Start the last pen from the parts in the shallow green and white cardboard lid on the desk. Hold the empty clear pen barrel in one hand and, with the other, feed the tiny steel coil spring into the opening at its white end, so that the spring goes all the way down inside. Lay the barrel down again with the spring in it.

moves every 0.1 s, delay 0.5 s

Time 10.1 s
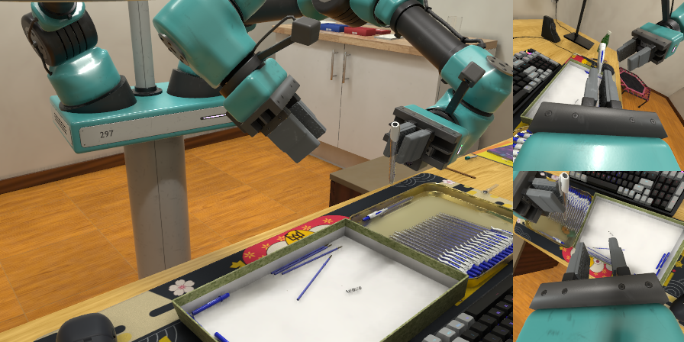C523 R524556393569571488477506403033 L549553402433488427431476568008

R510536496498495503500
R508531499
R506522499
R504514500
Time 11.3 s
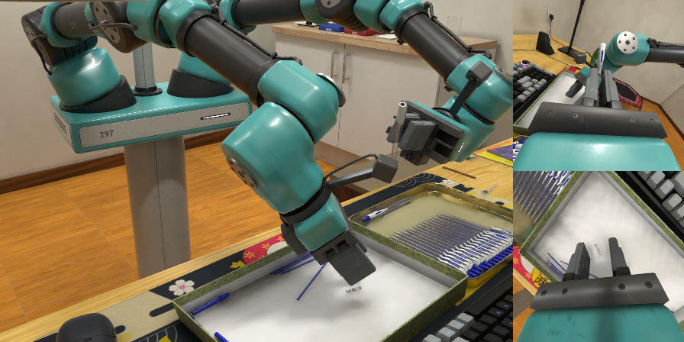C523 R535590385560580502504500400033 L550551404433478429434475571008

R502505500500501500496
R502506501
R501506501501501500496
R501506501
R501505501500501499497
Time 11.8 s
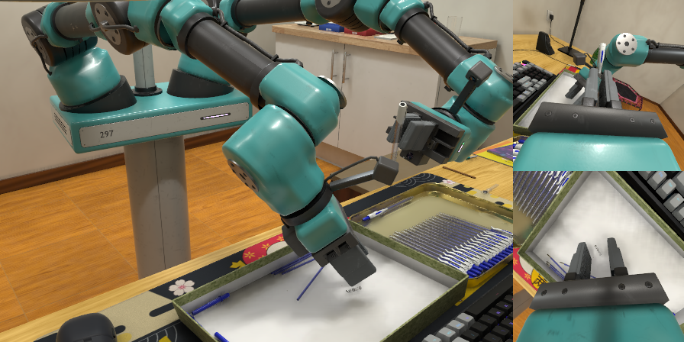C523 R536591385560580502504500400029 L550551404433478429434475571008

R502505501
R501505500
R501505500
R500505500
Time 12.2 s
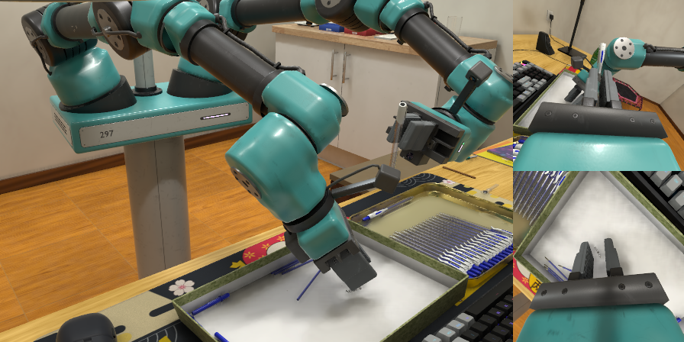C523 R537594385560580502502501400021 L550551403433478429434475571008

R501505500
R500505500
R500504500
R500500500
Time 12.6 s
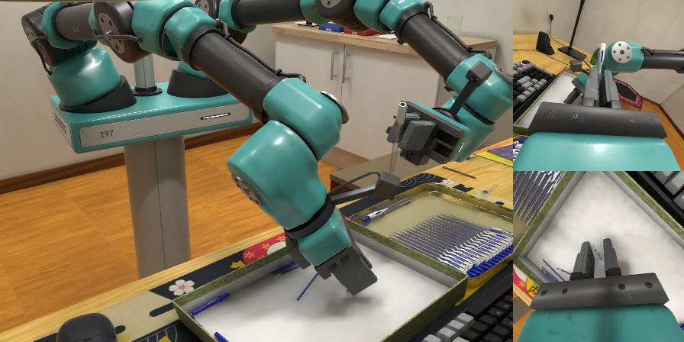C523 R537596386561579501502500400018 L550551404433478429434475571008

hold
hold
hold
hold
